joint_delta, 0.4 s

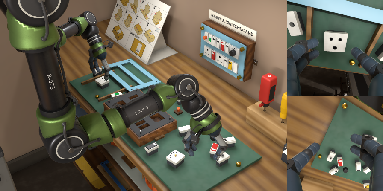R joints 5 -7 106 -32 -75 -126, 456 -312 165, 0 0 -100, -53 85 0, 56, tips 0 -37 146, 12 36 147, -12 36 147. L joints 33 13 68 36 -100 65, 473 400 81, -1 0 -100, 12 -99 0, 59, tips 0 39 146, 12 -38 147, -12 -37 147. Torso joints 845. Base. Camera -122 -948 1006, 41 69 -59, 84 -55 -6

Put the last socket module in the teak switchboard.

R500500499500500501501 L500513438500545472501t500500500i500500500m500500500 B500500500
